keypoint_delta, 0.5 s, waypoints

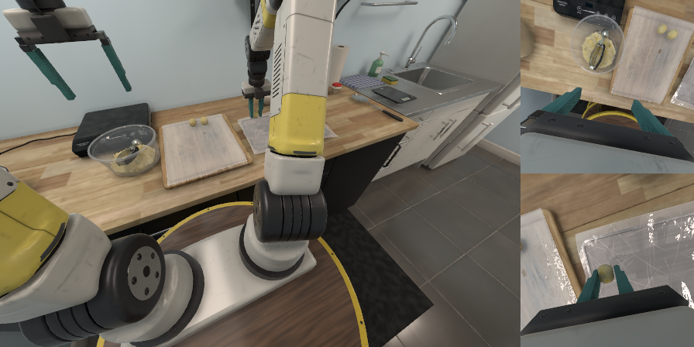R -20 403 747, -4 99 13, 95 0 31, 31. L -395 172 440, 0 100 0, 91 0 41, 110. Camera 496, 0 73 68, 100 0 0

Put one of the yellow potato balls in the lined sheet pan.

R612525507506500506499500495 L500500500501500501501500501
